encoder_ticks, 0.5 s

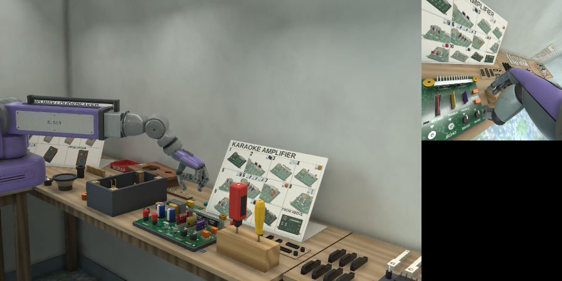R joints 54 90 37 8 -53 -11, 442 -489 186, 1 1 -100, 70 -71 1, 35, tips 15 23 121, 23 72 123, 6 72 122, -9 30 76, -18 31 67. Torso joints 690. Base. Camera -577 -1536 646, 71 67 -21, 69 -72 3
2667,3066,37,2135,1447,1920,35,15,23,121,23,72,123,6,72,122,-9,30,76,-18,31,67,690,0,0,2048

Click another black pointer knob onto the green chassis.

2462,3116,25,1834,1352,2470,35,15,23,121,23,72,123,6,72,122,-8,32,78,-18,33,70,690,0,0,2048
